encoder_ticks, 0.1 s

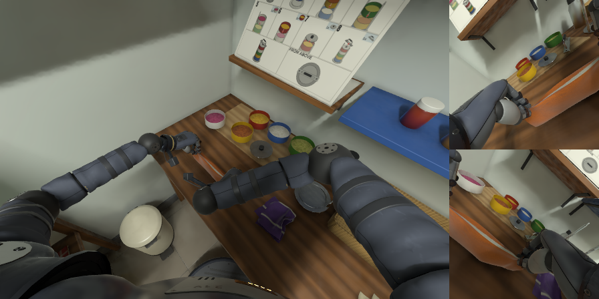R joints 69 -2 -116 97 31 -112 140, 437 16 90, 24 -15 -96, 82 -49 29, 0, tips 15 39 125, 22 51 126, 4 50 125, -12 47 122, -27 49 109. L joints 29 48 -48 93 67 -30 -17, 569 196 89, 21 -19 -96, -72 63 -28, 0, tips 15 -38 125, 22 -52 126, 4 -52 126, -13 -47 122, -28 -49 109. Torso joints 792. Base. Head 8 52. Camera 125 10 696, 61 9 -79, 14 -99 0
2831,2020,724,3153,2397,774,3638,0,15,39,125,22,51,126,4,50,125,-12,47,122,-27,49,109,2383,2597,1500,3108,2813,1704,1858,0,15,-38,125,22,-52,126,4,-52,126,-13,-47,122,-28,-49,109,792,0,0,2048,2139,2640

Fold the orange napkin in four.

2776,2009,726,3135,2332,751,3625,0,16,57,119,20,40,122,4,46,123,-12,47,122,-27,49,109,2338,2618,1505,3119,2815,1757,1849,0,17,-57,119,20,-41,122,5,-46,123,-13,-47,122,-28,-49,109,792,0,0,2048,2141,2640
